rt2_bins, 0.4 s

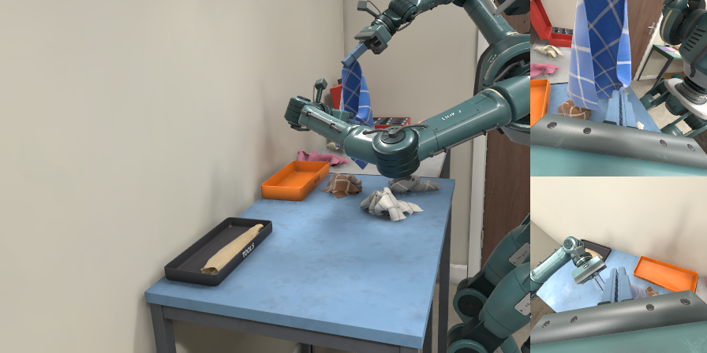R 491 -5 399, 63 49 -60, 60 -80 -3, 2. L 458 70 237, -43 -84 -32, -89 45 1, 2. Base. Camera 125 1398 499, 40 -87 -28, -92 -40 -7

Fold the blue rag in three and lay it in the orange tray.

0 127 118 127 106 151 83 255 129 136 146 156 111 142 255 128 128 128
